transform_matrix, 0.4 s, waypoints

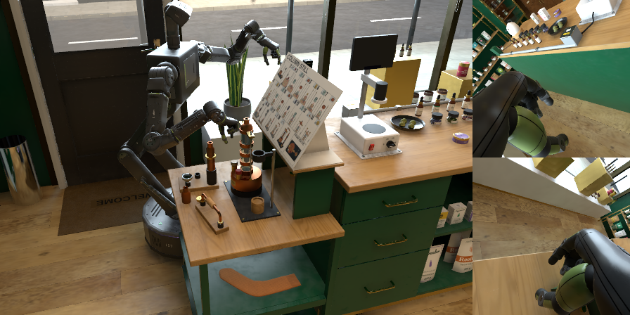R 362 -223 166, 17 3 -98, 21 98 6, 25, tips 15 19 124, 15 75 125, 6 44 74, -10 40 66, -21 39 59. L 470 305 383, 18 -3 -98, -97 17 -18, 31, tips 15 -15 124, 15 -78 125, 6 -43 74, -10 -40 66, -21 -39 59. Base. Camera 852 -1899 1074, -23 83 -50, 97 26 -1
right matrix: -0.962 0.212 0.172 0.362 0.220 0.975 0.026 -0.223 -0.162 0.063 -0.985 0.166; gripper: 0.025; thumb: 0.015 0.019 0.124; index: 0.015 0.075 0.125; middle: 0.006 0.044 0.074; ring: -0.010 0.040 0.066; little: -0.021 0.039 0.059
left matrix: -0.171 -0.970 0.175 0.470 -0.985 0.169 -0.026 0.305 -0.005 -0.177 -0.984 0.383; gripper: 0.031; thumb: 0.015 -0.015 0.124; index: 0.015 -0.078 0.125; middle: 0.006 -0.043 0.074; ring: -0.010 -0.040 0.066; little: -0.021 -0.039 0.059
base: 0.000 0.000 0.000

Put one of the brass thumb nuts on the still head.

right matrix: -0.738 0.619 0.268 0.416 0.632 0.774 -0.046 -0.244 -0.236 0.135 -0.962 0.135; ring: -0.010 0.041 0.066
left matrix: -0.171 -0.969 0.177 0.470 -0.985 0.169 -0.026 0.305 -0.005 -0.178 -0.984 0.383; index: 0.015 -0.079 0.125; middle: 0.006 -0.044 0.073
